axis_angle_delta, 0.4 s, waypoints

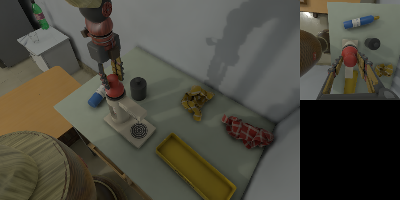R 453 95 287, 0 0 -100, 99 17 0, 50. Camera 219 -325 801, 42 40 -81, 71 -71 2

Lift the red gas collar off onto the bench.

position: 0.1 -0.1 0.1; rotation: 0.57 -0.22 0.79 0.6; gripper: 1.0
